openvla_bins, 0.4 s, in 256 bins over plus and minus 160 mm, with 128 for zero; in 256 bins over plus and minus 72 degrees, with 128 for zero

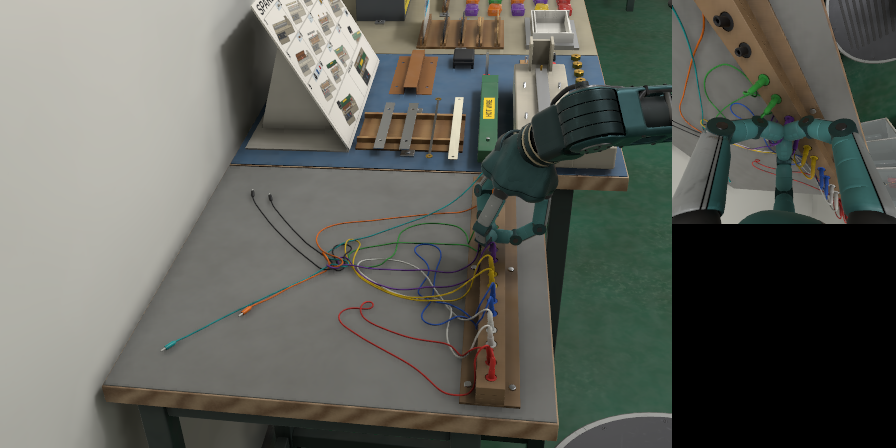R 212 21 1115, -24 79 56, 34 61 -72, 1, tips 0 -9 136, 6 3 137, -9 5 136. Base. Camera 677, -6 -84 -54

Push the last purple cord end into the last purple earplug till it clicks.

131 130 130 128 128 128 0 128 130 126 126 126 126 130 127 125 128 128 128
